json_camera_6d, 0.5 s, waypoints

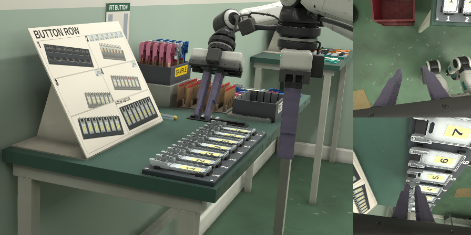R 64 -10 1424, -26 90 -34, 93 14 -34, 13. L 184 49 989, -6 97 22, 18 -21 96, 51. Base. Camera 379, 6 -97 -22
{"right": {"position": [0.064, -0.010, 1.424], "rotation": [0.260, 0.407, 0.876, 0.929, 0.141, -0.341], "gripper": 0.013}, "left": {"position": [0.184, 0.049, 0.989], "rotation": [-0.981, -0.099, 0.166, 0.184, -0.211, 0.960], "gripper": 0.051}, "base": [0.000, 0.000, 0.000]}

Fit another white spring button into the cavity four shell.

{"right": {"position": [0.110, -0.048, 1.603], "rotation": [0.285, 0.410, 0.867, 0.919, 0.139, -0.368], "gripper": 0.013}, "left": {"position": [0.184, 0.049, 0.989], "rotation": [-0.981, -0.100, 0.166, 0.184, -0.209, 0.961], "gripper": 0.051}, "base": [0.000, 0.000, 0.000]}
